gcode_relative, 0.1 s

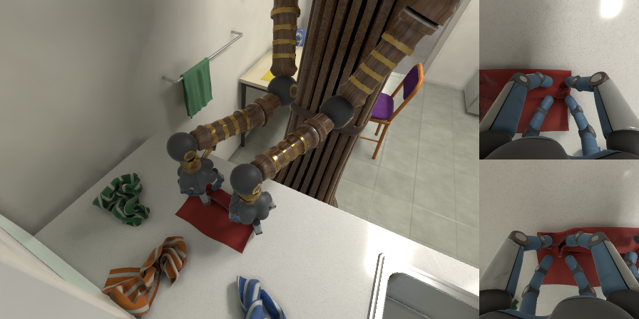R 607 -163 956, -20 -3 -98, 59 80 -14, 46, tips 0 -33 179, 32 0 179, 0 33 179, -33 0 179. L 578 34 938, -20 -2 -98, -78 61 15, 44, tips 0 32 179, 32 0 178, 0 -32 179, -32 0 179. Camera 936 250 1701, -53 -40 -75, -61 79 0

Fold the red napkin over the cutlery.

T1 G91 G1 X0.0 Y0.0 Z0.0 A0.0 B0.0 C0.0 S44.1
T1 M100 (ring) 1.1 0.2 -0.2
T2 G91 G1 X0.0 Y0.0 Z0.0 A0.0 B0.0 C0.0 S44.5
